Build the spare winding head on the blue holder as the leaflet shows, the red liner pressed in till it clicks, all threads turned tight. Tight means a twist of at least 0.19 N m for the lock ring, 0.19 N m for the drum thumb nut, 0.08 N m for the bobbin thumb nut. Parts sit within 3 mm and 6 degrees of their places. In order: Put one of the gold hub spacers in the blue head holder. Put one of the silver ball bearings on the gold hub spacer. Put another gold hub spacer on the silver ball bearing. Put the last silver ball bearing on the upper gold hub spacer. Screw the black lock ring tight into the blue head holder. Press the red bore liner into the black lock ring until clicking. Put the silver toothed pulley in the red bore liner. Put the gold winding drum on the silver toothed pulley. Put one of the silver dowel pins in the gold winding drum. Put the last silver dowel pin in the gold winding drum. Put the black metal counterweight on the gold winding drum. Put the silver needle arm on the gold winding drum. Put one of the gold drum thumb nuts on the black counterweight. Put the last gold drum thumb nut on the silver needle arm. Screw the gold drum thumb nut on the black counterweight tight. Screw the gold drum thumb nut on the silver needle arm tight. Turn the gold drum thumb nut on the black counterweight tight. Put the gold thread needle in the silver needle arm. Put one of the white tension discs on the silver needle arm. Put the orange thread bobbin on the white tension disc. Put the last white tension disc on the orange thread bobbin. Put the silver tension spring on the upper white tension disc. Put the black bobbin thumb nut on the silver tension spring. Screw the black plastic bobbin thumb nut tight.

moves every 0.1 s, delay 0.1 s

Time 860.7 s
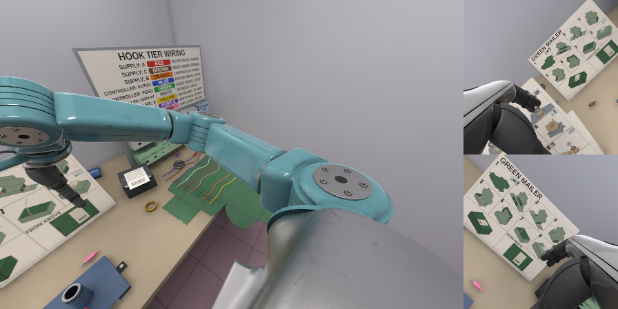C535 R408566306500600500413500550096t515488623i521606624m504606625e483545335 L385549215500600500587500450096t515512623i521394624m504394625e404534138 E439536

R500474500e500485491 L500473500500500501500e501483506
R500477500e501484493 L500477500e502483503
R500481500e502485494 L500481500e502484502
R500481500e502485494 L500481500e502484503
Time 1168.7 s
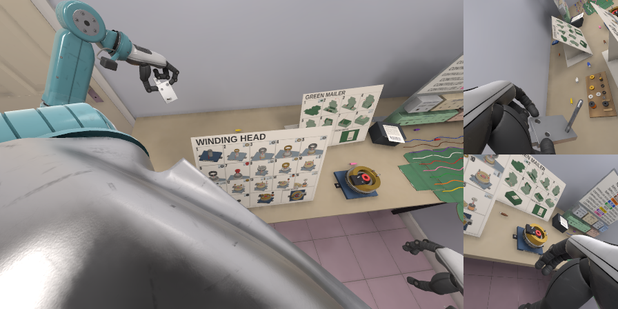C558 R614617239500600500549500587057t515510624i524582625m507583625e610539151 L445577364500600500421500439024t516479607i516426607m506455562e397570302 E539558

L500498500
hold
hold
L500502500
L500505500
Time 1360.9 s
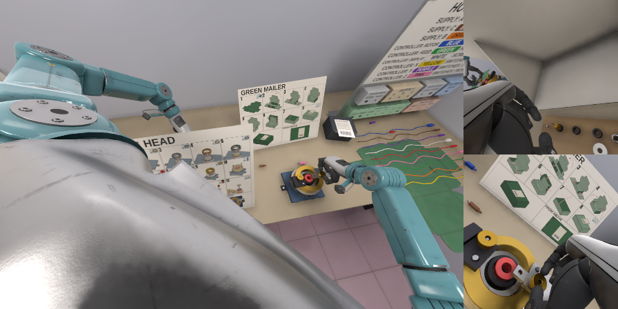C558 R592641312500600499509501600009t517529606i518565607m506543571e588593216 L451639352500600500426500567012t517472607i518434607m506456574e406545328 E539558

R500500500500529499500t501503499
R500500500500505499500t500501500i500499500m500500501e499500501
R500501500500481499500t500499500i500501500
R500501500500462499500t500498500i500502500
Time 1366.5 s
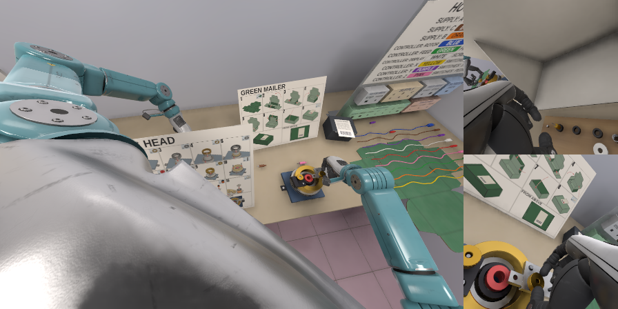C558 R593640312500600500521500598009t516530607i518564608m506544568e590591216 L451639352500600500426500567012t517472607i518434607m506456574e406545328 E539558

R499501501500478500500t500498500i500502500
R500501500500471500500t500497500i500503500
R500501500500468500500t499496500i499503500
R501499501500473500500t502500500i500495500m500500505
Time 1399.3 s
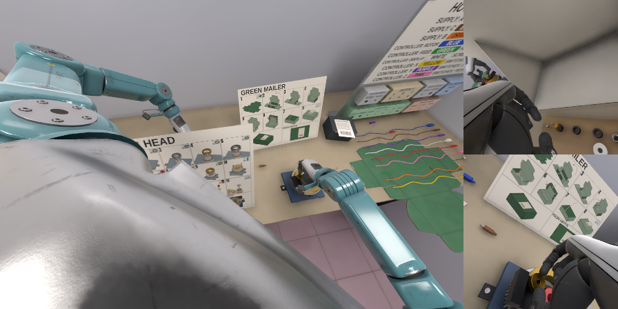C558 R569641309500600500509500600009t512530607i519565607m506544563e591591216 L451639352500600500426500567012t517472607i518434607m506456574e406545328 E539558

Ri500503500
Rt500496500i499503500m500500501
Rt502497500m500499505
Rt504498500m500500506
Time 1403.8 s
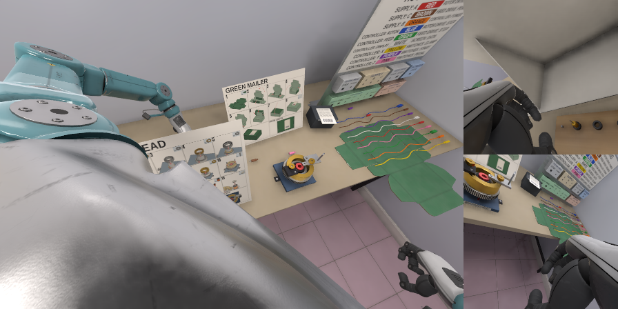C558 R612625238500600500547500588016t516525607i517569607m506543574e609545151 L451639352500600500426500567012t517472607i518434607m506456574e406545328 E539558

L500503497500498500500
L500506493500496500500
L500509490500494500500
L499513489500492500500
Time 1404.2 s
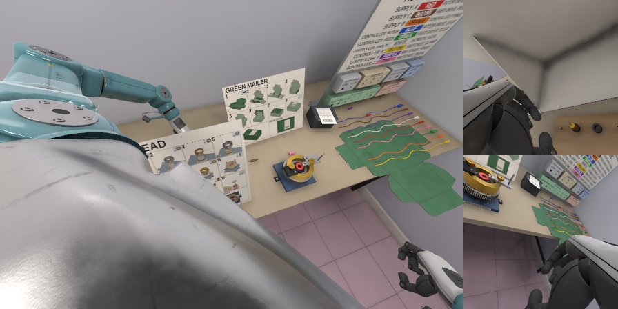C558 R612625238500600500547500588016t516525607i517569607m506543574e609545151 L451642350500600500422500563012t517472607i518434607m506456574e406545327 E539558

L499515487500491500500
L500514488500492500500
L500513490500493500500
L500510492500495500500
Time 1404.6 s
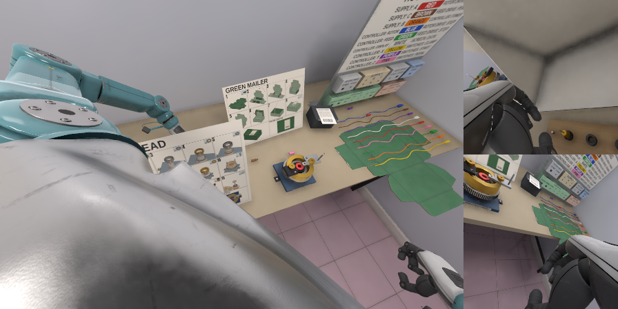C558 R612625238500600500547500588016t516525607i517569607m506543574e609545151 L451648345500600500415500553012t517472607i518434607m506456574e404545326 E539558

L500506495500497500500
L500503497
hold
hold
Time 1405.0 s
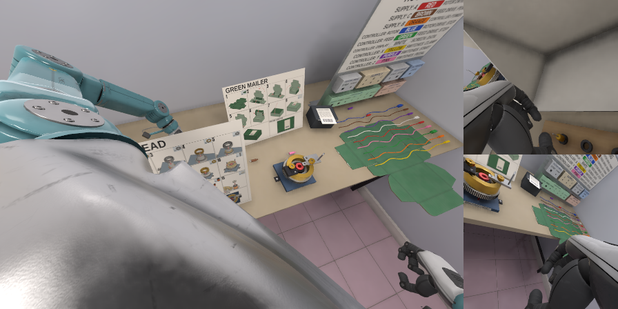C558 R612625238500600500547500588016t516525607i517569607m506543574e609545151 L451650343500600500414500551012t517472607i518434607m506456574e404546326 E539558

hold
L500502501
L501505501
L501509501
L500513501
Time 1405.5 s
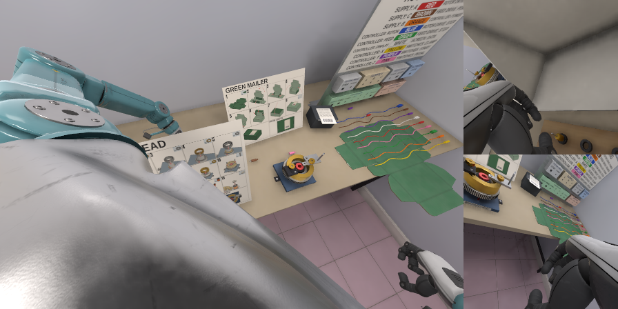C558 R612625238500600500547500588016t516525607i517569607m506543574e609545151 L451652344500600500414500551012t517472607i518434607m506456574e405547326 E539558

L500515500
L500515500
L500514500
L500513500t500497500i500502500
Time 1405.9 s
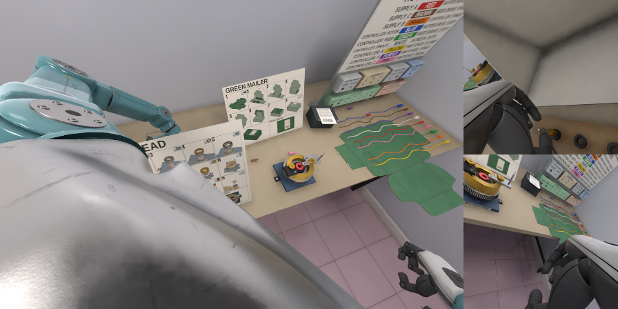C558 R612625238500600500547500588016t516525607i517569607m506543574e609545151 L451658344500600500414500551012t517472607i518434607m506456574e408552327 E539558

L500510500t500498500i500501500
L500507500t501496499i501503499m500500497
Lt500499500i500501500m499500500
Lt500499499i500502499m500500499
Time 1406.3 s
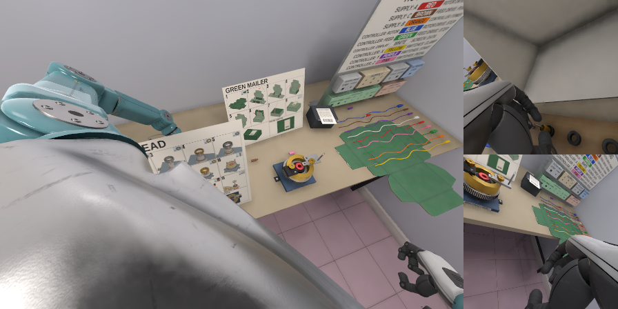C558 R612625238500600500547500588016t516525607i517569607m506543574e609545151 L451661344500600500414500551007t517469606i518436607m506456573e409554327 E539558

Lt500501500i500501501m500500502
Lt500497500i500504501m500500501
hold
Lt500496500i500505500
Lt500497500i501506500
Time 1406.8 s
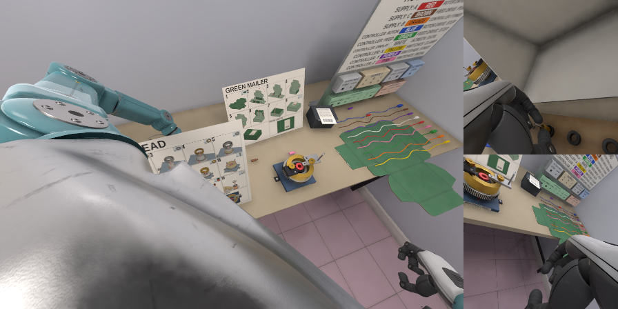C558 R612625238500600500547500588016t516525607i517569607m506543574e609545151 L451661344500600500414500551003t517466606i518440608m506457574e409554327 E539558

hold
Lt500498500i501505500
Lt501500500
Lt500501499i500502498m500500499
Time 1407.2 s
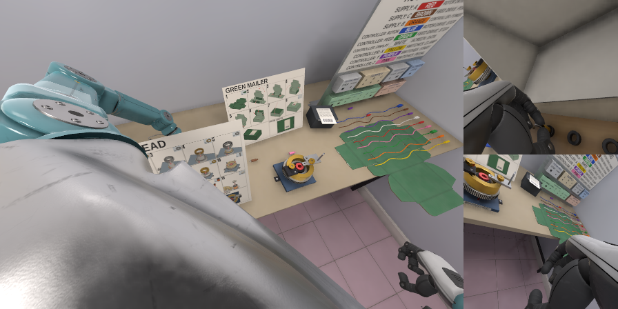C558 R612625238500600500547500588016t516525607i517569607m506543574e609545151 L451661344500600500414500551000t517465607i519445609m506457574e409554327 E539558

Lt500499498i500503497m500500497
Lt500498498
Lt500496498i500503499m500500497
Lm500500497
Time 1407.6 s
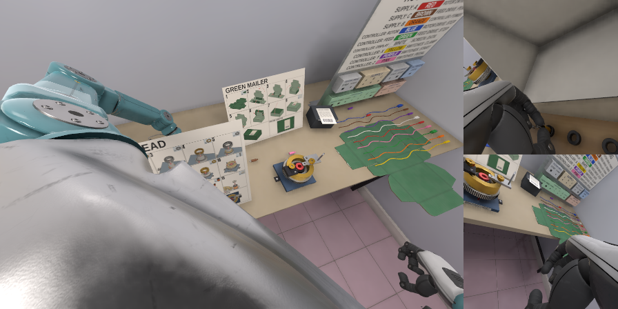C558 R612625238500600500547500588016t516525607i517569607m506543574e609545151 L451661344500600500414500551000t518465606i519445607m506456571e409554327 E539558

Lm500500497
Li501504499m500500497
Lm500500497
hold
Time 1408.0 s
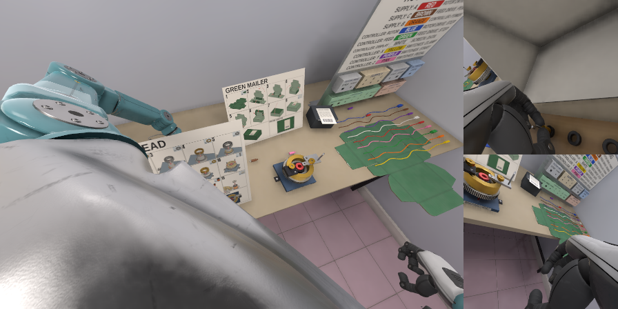C558 R612625238500600500547500588016t516525607i517569607m506543574e609545151 L451661344500600500414500551000t517465606i519445608m506456568e409554327 E539558

L499498500m500500497
L499494501
L501488501501499500500
L504483501
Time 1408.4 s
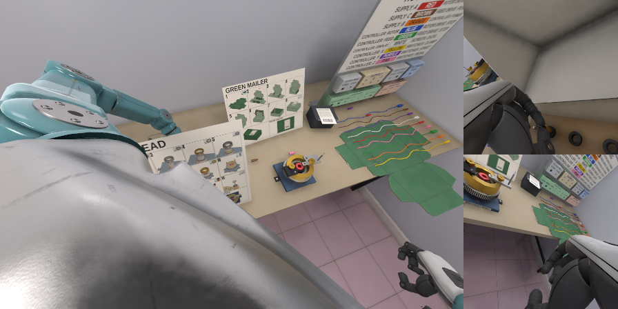C558 R612625238500600500547500588016t516525607i517569607m506543574e609545151 L451658344500600500414500550000t517465606i519445609m506456565e408552327 E539558

L510479504500497500500
L518476508499494500500
L527474512499492500500
L533473516500490500500
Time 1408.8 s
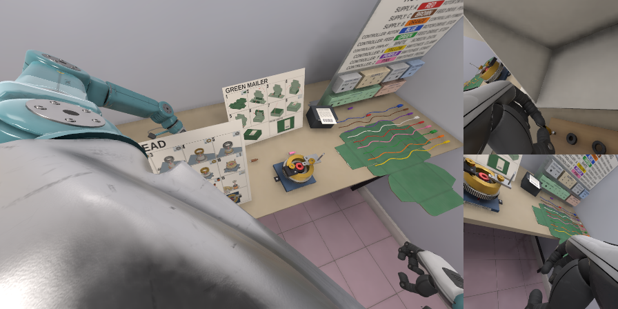C558 R612625238500600500547500588016t516525607i517569607m506543574e609545151 L458649347500600500410500544000t517465606i519445609m506456565e406547327 E539558

L537473517500489500500
L539473518500488499500
L540473518500488499500
L540473518500487500500e510495509
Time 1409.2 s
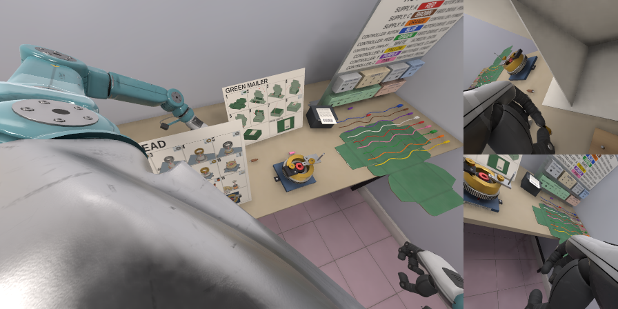C558 R612625238500600500547500588016t516525607i517569607m506543574e609545151 L474637354500600500404500528000t517465606i519445609m506456565e408546329 E539558

L540473518500487500500
L540472517500488500500
L539473517500488500500
L539473518500488499500
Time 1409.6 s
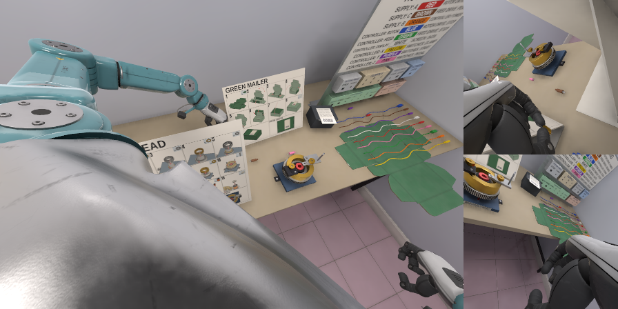C558 R612625238500600500547500588016t516525607i517569607m506543574e609545151 L491625362500600500401499510000t517465606i519445609m506456565e414544333 E539558

L539473518500487499500
L539473518500487500500
L539473518500488500500e526493514
L539473517500488500500
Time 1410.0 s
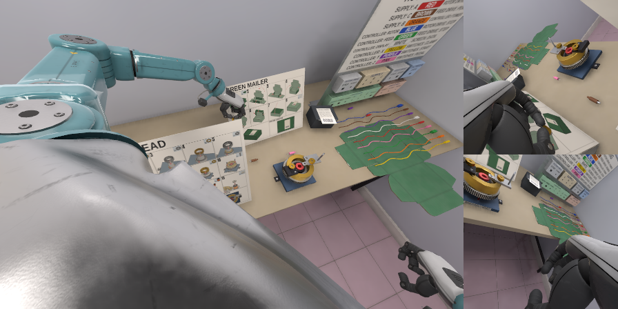C558 R612625238500600500547500588016t516525607i517569607m506543574e609545151 L507614369500600500400500493000t517465606i519445609m506456565e423543339 E539558

L540475515500486500500
L539478511500484500500
L539482504500481500500
L539488496501477500500
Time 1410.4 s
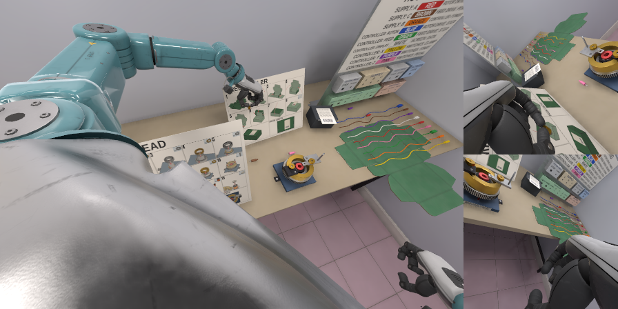C558 R612625238500600500547500588016t516525607i517569607m506543574e609545151 L524605374499600500405499470000t517465606i519445609m506456565e435540343 E539558

L539494487501472500500
L540497481500469499500t501497499i500504497m500499500
L540499479500467499500
L540500478500467499500e550505502
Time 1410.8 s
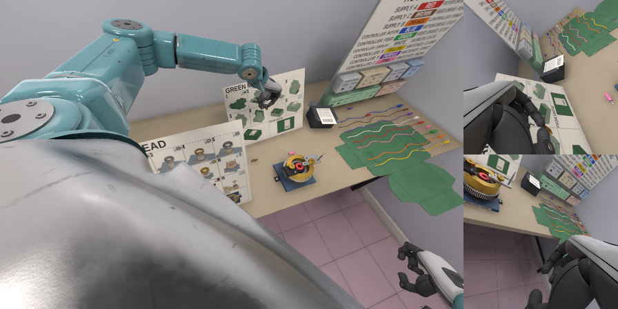C558 R612625238500600499547500588016t516525607i517569607m506543574e609545151 L541603367499600499426499433000t518465606i519446608m506456565e451541345 E539558

L540501478501467499500e557503498
L538502477501468500500e561507492
L535507475500472500500e558511487
L531515473500477500500e553514483
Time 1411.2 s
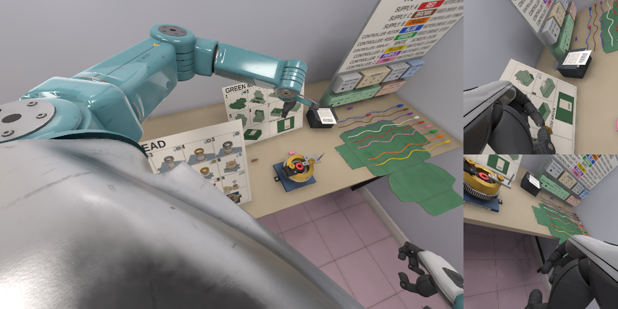C558 R612625238500600500547500588016t516525607i517569607m506543574e609545151 L556604357500600500462500407000t518465606i519446608m506456565e474544342 E539558

L526524472500482500500e546517481
L523529470500486500500e539519479
L521534469500489500500
L520535468500490500500
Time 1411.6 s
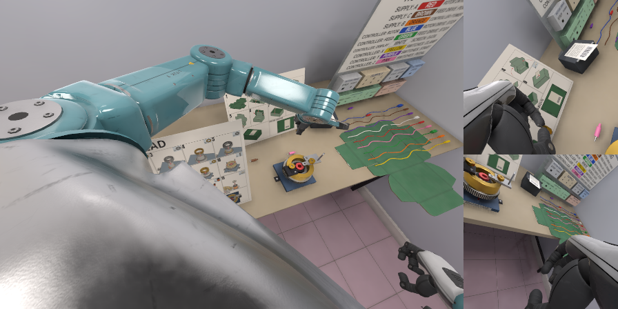C558 R612625238500600499547500588016t516525607i517569607m506543574e609545151 L567616344500600500484500401000t518465606i519446608m506456565e492551333 E539558

L519535468500490500500
L519534469501491500500
L518531472501492500500
L515526476500493500500
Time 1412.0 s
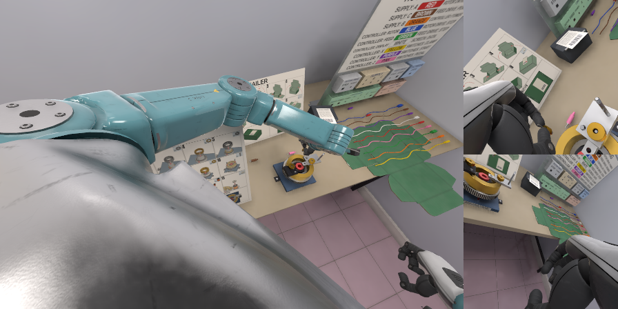C558 R612625238500600499547500588016t516525607i517569607m506543574e609545151 L574630332500600500497500400000t518465606i519446608m506456565e505561319 E539558

L511518483500495499500e515516474
L507512489500497499500
L503506495500498500500i500503499
Lt500498499i500502499m500500501
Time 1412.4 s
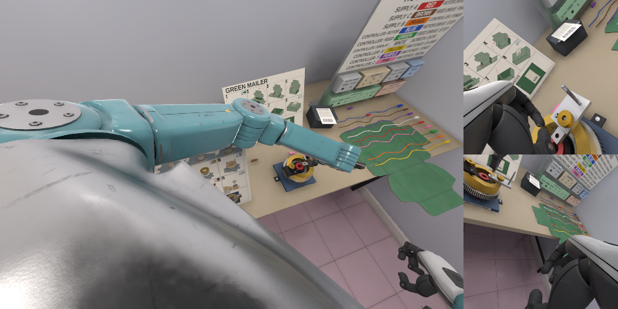C558 R612625238500600500547500588016t516525607i517569607m506543574e609545151 L578636326500600500503500400000t518465606i519446608m506456565e509566311 E539558

Lm500500502
Lm500501503
hold
L500501499500500499500
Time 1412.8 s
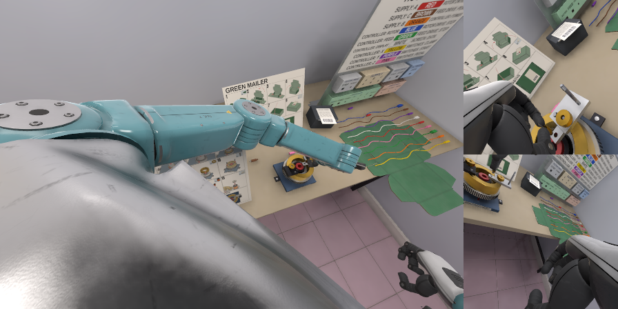C558 R612625238500600500547500588016t516525607i517569607m506543574e609545151 L578636326500600500503500400000t518465606i519446608m506456567e509566311 E539558

L500503499500500496500
L499505499501500495500e492508504
L499505500501500495500e491510502
L500505500e493508500
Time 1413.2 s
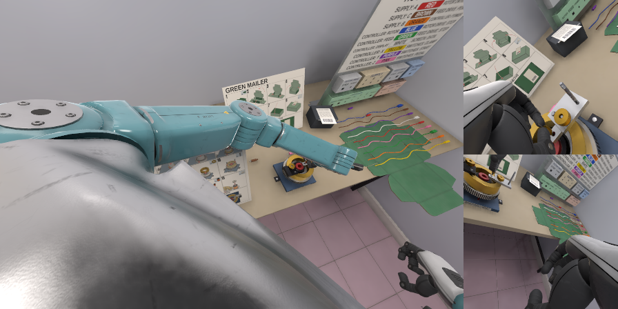C558 R612625238500600500547500588016t516525607i517569607m506543574e609545151 L578638326506600501503500400000t518465606i519446608m506457567e507568312 E539558

L500504501
L499503501
L499502501
L499503501
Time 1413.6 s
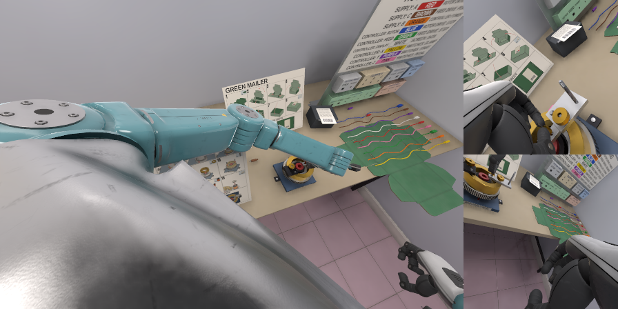C558 R612625238500600500547500588016t516525607i517569607m506543574e609545151 L578639326507600501503500400000t518465606i519446608m506457567e506570312 E539558

L500503500
hold
L500501500
hold
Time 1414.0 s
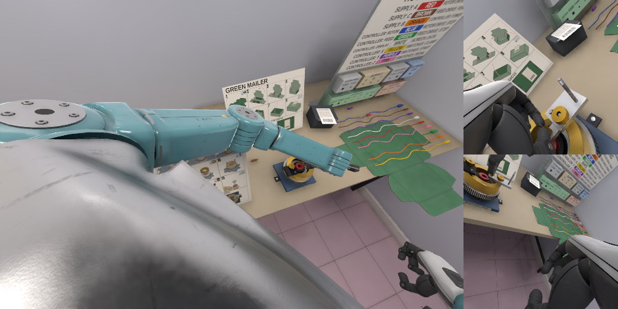C558 R612625238500600500547500588016t516525607i517569607m506543574e609545151 L578640326507600501503500400000t518465606i519446608m506457567e506570311 E539558

hold
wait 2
L500501500
L500502500
L500502500
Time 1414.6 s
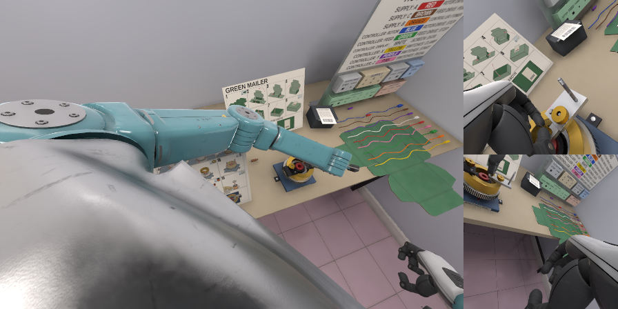C558 R612625238500600500547500588016t516525607i517569607m506543574e609545151 L577640326507600501503500400000t518465606i519446608m506457567e506570311 E539558

hold
hold
hold
hold
hold
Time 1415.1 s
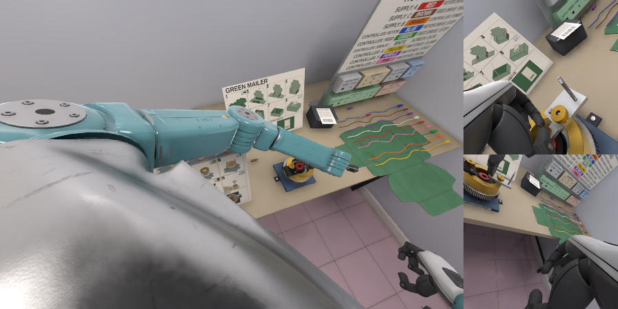C558 R612625238500600500547500588016t516525607i517569607m506543574e609545151 L577640326507600501503500400000t518465606i519446608m506457567e506570311 E539558

hold
hold
hold
Lt500499500i500501500
Lt500501500i500499500
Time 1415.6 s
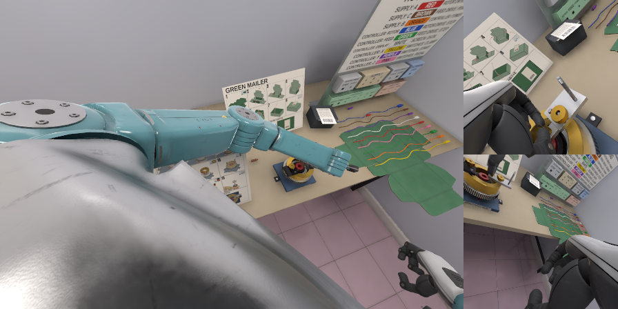C558 R612625238500600500547500588016t516525607i517569607m506543574e609545151 L577640326507600501503500400000t518465606i519446608m506457567e506570311 E539558

hold
Lt500502500i500498500
Lt500506500i499491500m500500502
hold
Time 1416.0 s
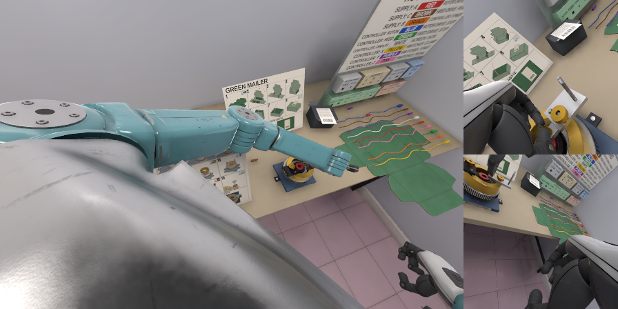C558 R612625238500600500547500588016t516525607i517569607m506543574e609545151 L577640326507600501503500400003t518468606i519443608m506457568e506570311 E539558

Lt500503500m500500502
Lm500500505
hold
hold
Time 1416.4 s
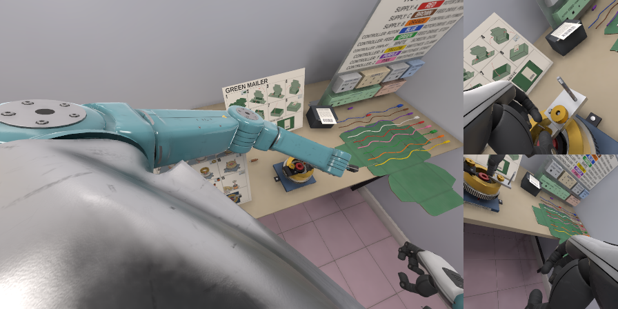C558 R612625238500600500547500588016t516525607i517569607m506543574e609545151 L577640326507600501503500400009t518470606i518436608m506457573e506570311 E539558

L500499500
L500497500
L500493500m500500501
L500487500i500499499
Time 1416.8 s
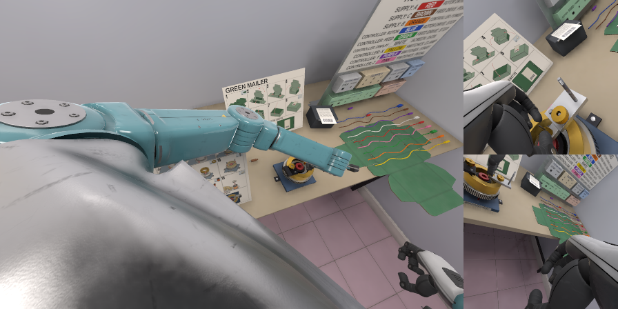C558 R612625238500600500547500588016t516525607i517569607m506543574e609545151 L578639326507600501503500400009t518470606i518436608m506457574e506570312 E539558

L500479504500502500500t499507501i499494499
L500472509500504500500
L501466516500508501500i499495500
L502463523501512501500t500502499e489477525
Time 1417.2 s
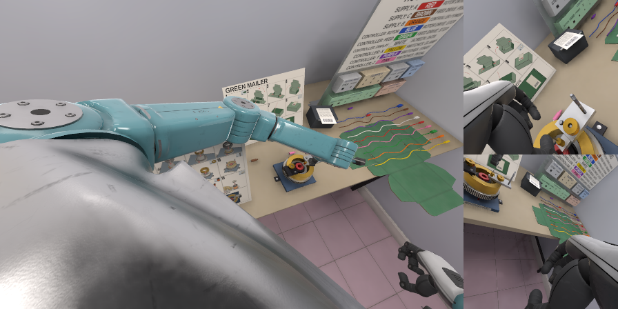C558 R612625238500600500547500588016t516525607i517569607m506543574e609545151 L578628330506600500497501400018t517477607i517430607m506457574e503565318 E539558

L499463528501516501500t500500499
L494465530501520502500
L487471528501525502500
L480479524501528501500
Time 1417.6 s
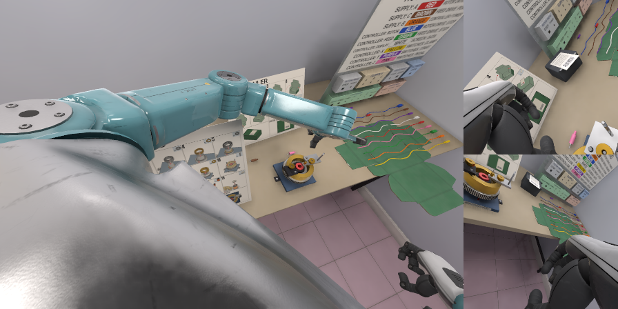C558 R612625238500600500547500588016t516525607i517569607m506543574e608545151 L575613342504600501468502405019t517477606i517430608m506457574e493556331 E539558

L473486520501530501500e450487529
L469490517501531500500e445485526
L467493516500532500500
L466494516500533501500
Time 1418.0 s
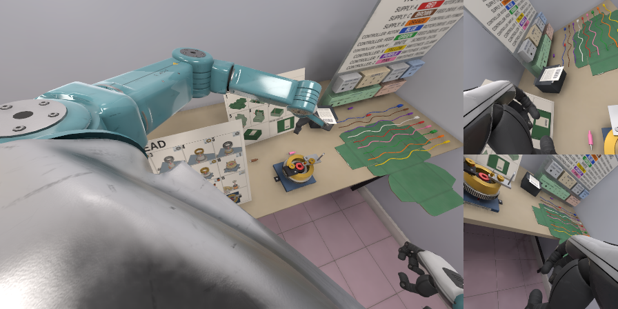C558 R612625238500600500547500588016t516525607i517569607m506543574e609545151 L563609349504600501430503428018t517477606i517430608m506457574e472550342 E539558

L466493516501533501500
L466494516500533501500
L467494515500532501500
L468494516500531501500
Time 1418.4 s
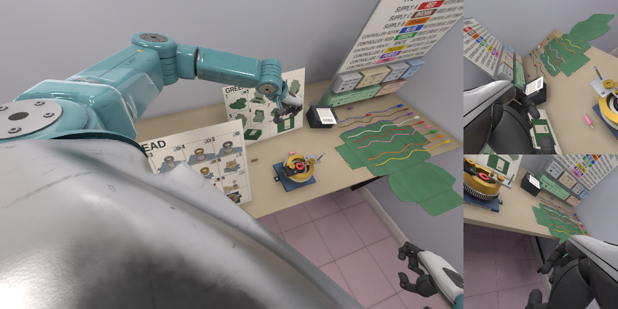C558 R612625238500600500547500588016t516525607i517569607m506543574e609545151 L549606356503600501405503469018t517477606i517430608m506457574e453544345 E539558

L467495515500530501500
L465497514500529501500
L461503510500525500500
L457509506500520500500
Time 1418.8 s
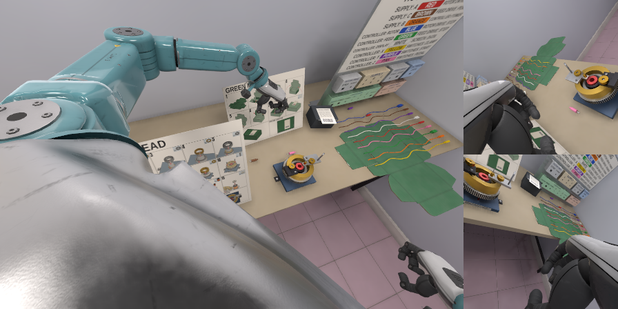C558 R612625238500600500547500588016t516525607i517569607m506543574e609545151 L534604361503600500400503509018t517477606i517430608m506457574e442544344 E539558

L453516502500514501500
L450521498500509501500e466502490
L448524496500506501500e465501488
L447525496500505501500e465500486
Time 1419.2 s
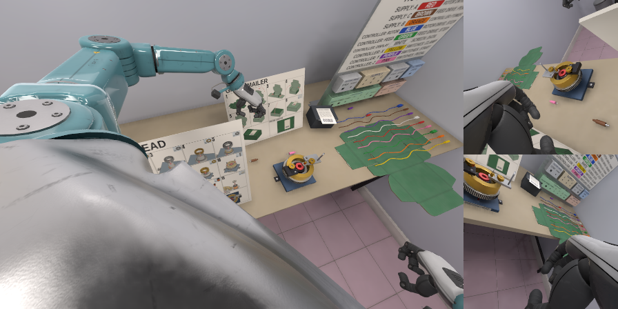C558 R612625238500600500547500588016t516525607i517569607m506543574e609545151 L513613362502600501403502524018t517477606i517430608m506457574e428546340 E539558

L447525495500505501500
L447525495500505501500
L448524496499505501500
L448524496499505501500
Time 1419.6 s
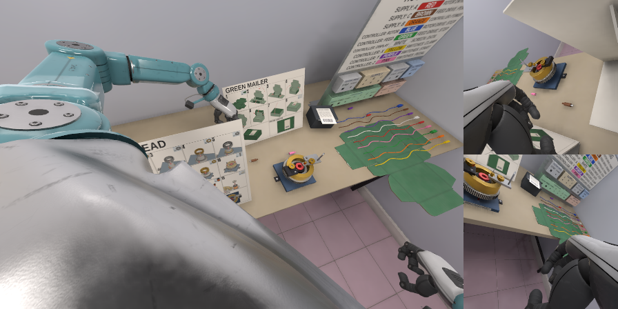C558 R612625238500600500547500588016t516525607i517569607m506543574e609545151 L491623360501600500405501531018t517477606i517430608m506457574e415545334 E539558

L448524496500505500500
L447525495500505500500
L447525495500505501500
L447524496500505501500
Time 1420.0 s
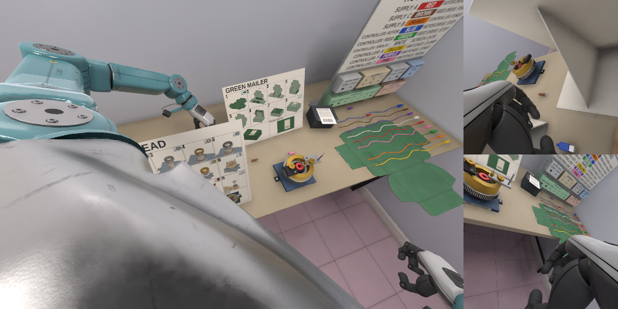C558 R612625238500600500547500588016t516525607i517569607m506543574e609545151 L469633358501600500407501538018t517477606i517430608m506457574e408545329 E539558

L447524496500505501500
L448525495500505501500
L448525496500505501500
L447524496500505501500
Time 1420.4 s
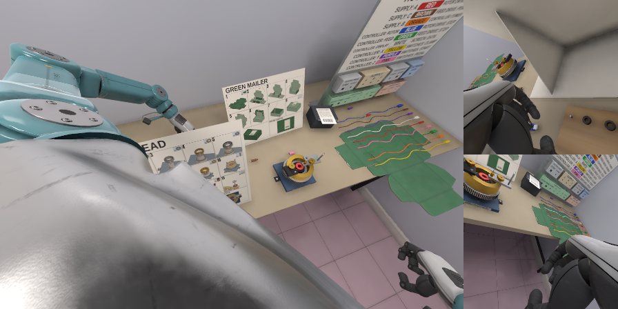C558 R612625238500600500547500588016t516525607i517569607m506543574e609545151 L447643356501600500410501544018t517477606i517430608m506457574e405546326 E539558

L451522496500505500500
L457520496500505500500
L467516497501504501500
L478511498
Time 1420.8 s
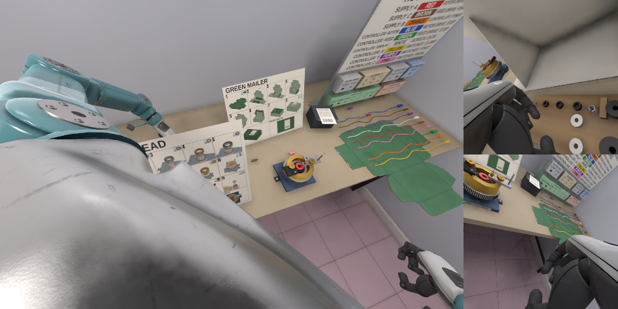C558 R612625238500600500547500588016t516525607i517569607m506543574e609545151 L428652355501600500413501550018t517477606i517430608m506457574e406550325 E539558

L488506499500501501500
hold
hold
hold
L500502501
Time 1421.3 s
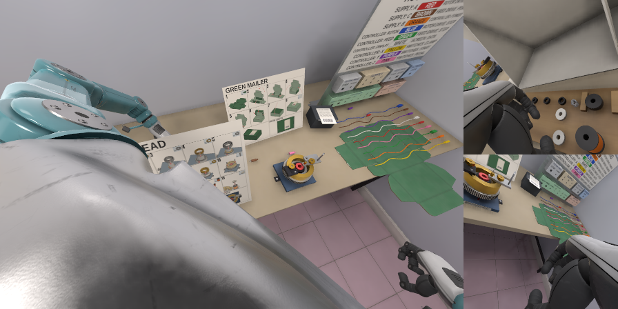C558 R612625238500600500547500588016t516525607i517569607m506543574e609545151 L425653355500600500414500550018t517477606i517430608m506457574e406552325 E539558

L500505501
L500509500
L500513500
L500515500
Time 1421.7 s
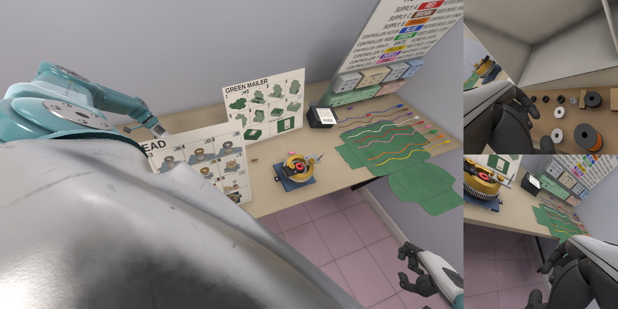C558 R612625238500600500547500588016t516525607i517569607m506543574e609545151 L425656355500600500414500550018t517477606i517430608m506457574e408555326 E539558

L500515500
L500514501e506517497
L500513501e506517496
L500510499
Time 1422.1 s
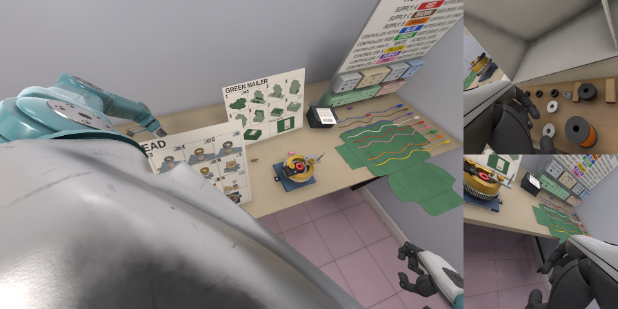C558 R612625238500600500547500588016t516525607i517569607m506543574e609545151 L425662355500600500414500550018t517477606i517430608m506457574e411562325 E539558

L500507500
hold
hold
hold
